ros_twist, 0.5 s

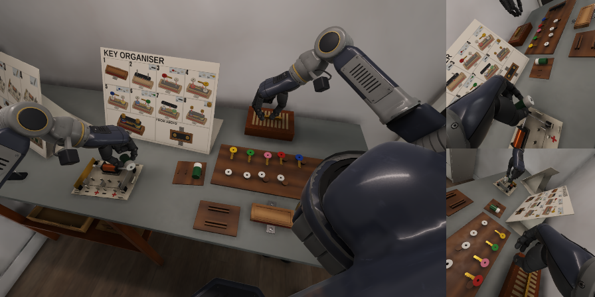R 418 -422 160, 1 0 -100, 68 73 1, 13, tips 15 33 124, 23 61 125, 6 61 125, -10 40 66, -22 39 60. L 540 -10 103, 0 0 -100, -14 99 0, 9, tips 15 -30 124, 15 -64 125, 7 -45 62, -10 -42 56, -22 -42 51. Base. Head -34 50. Camera 98 -45 566, 54 -36 -76, -56 -83 0

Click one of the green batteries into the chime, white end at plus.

right_twist: {linear: {x: 0.000, y: 0.000, z: 0.000}, angular: {x: 0.00, y: 0.00, z: 0.00}}
right_gripper: {position: 0.013}
right_thumb: {thumb_x: 0.000, thumb_y: 0.000, thumb_z: 0.000}
right_index: {index_x: 0.000, index_y: 0.000, index_z: 0.000}
right_middle: {middle_x: 0.000, middle_y: 0.000, middle_z: 0.000}
right_ring: {ring_x: 0.000, ring_y: 0.000, ring_z: 0.000}
right_little: {little_x: 0.000, little_y: 0.000, little_z: 0.000}
left_twist: {linear: {x: 0.074, y: 0.173, z: -0.006}, angular: {x: -0.01, y: 0.01, z: 0.95}}
left_gripper: {position: 0.000}
left_thumb: {thumb_x: 0.000, thumb_y: 0.000, thumb_z: 0.000}
left_index: {index_x: 0.000, index_y: 0.000, index_z: 0.000}
left_middle: {middle_x: 0.000, middle_y: 0.000, middle_z: 0.000}
left_ring: {ring_x: 0.000, ring_y: 0.000, ring_z: 0.000}
left_little: {little_x: 0.000, little_y: 0.000, little_z: 0.000}
cmd_vel: {linear: {x: 0.000, y: 0.000}, angular: {z: 0.000}}
head: {pan: 0.00, tilt: 0.00}
